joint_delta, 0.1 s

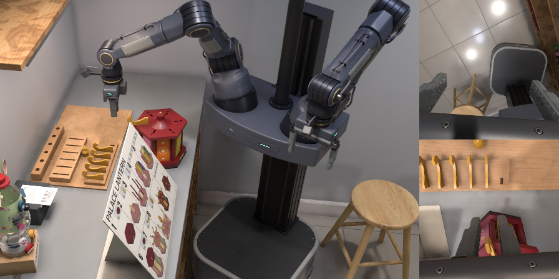R joints -27 52 -84 100 44 61 -8, 418 -403 200, -1 1 -100, -82 -57 0, 22. L joints 2 -1 0 114 -22 67 6, 344 284 310, 0 0 -100, 0 -100 0, 110. Torso joints 586. Base. Camera 1508 696 1292, -66 -43 -62, -58 82 5

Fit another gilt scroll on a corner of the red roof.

R565531551476535466505500 L500501500500500500500500 B500500500
